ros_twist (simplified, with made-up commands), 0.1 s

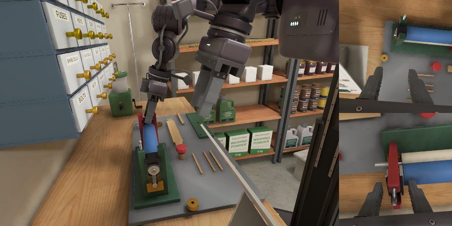R 592 -55 142, 34 -1 -94, 0 100 -1, 40. L 492 167 245, 34 -4 -94, 0 -100 4, 40. Base. Camera 596 495 371, -12 -92 -38, -99 16 -7

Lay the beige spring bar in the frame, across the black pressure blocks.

right_twist: {linear: {x: -0.036, y: -0.002, z: 0.074}, angular: {x: 0.09, y: 0.05, z: -0.13}}
right_gripper: {position: 0.040}
left_twist: {linear: {x: 0.000, y: 0.000, z: 0.000}, angular: {x: 0.00, y: 0.00, z: 0.00}}
left_gripper: {position: 0.040}
cmd_vel: {linear: {x: 0.000, y: 0.000}, angular: {z: 0.00}}
